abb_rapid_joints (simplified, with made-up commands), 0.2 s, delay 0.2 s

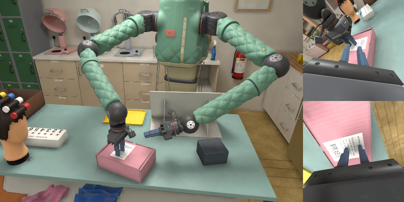R joints 79 23 -101 70 85 -72 -33, 929 -90 969, 0 -1 -100, 99 -15 0, 28. L joints 75 39 -108 92 42 16 -20, 849 16 1028, 37 -90 -23, -65 -8 -76, 22. Torso joints 894. Base. Camera 1652 297 1638, -85 -27 -45, -30 95 0
T_ROB_R: MoveAbsJ [79.4,22.9,-101.2,69.6,85.1,-72.3,-33.0], v10, fine, tool0;
T_ROB_R: g_MoveTo 28.4;
T_ROB_L: MoveAbsJ [74.9,39.2,-108.2,91.8,41.8,16.5,-20.5], v10, fine, tool0;
T_ROB_L: g_MoveTo 22.0;
Set_torso [893.9];
Set_base [0.0,0.0,0.0];

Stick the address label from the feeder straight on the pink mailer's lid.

T_ROB_R: MoveAbsJ [80.6,25.4,-102.4,76.9,84.4,-72.3,-28.1], v150, fine, tool0;
T_ROB_L: MoveAbsJ [80.7,42.2,-113.2,93.3,41.8,19.6,-17.4], v150, fine, tool0;
